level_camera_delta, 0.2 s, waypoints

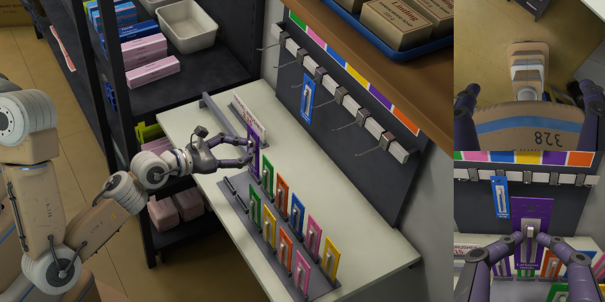R 51 895 849, 87 18 45, 46 0 -89, 15, tips 0 -15 146, 0 16 147. L -471 687 1048, 0 100 0, 89 0 -45, 126, tips 0 75 146, 0 -74 147. Base. Camera 1124, 1 73 68, 100 -1 0

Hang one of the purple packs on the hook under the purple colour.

R540467499500501501486t500505498i500493498 L500500500 B500500500
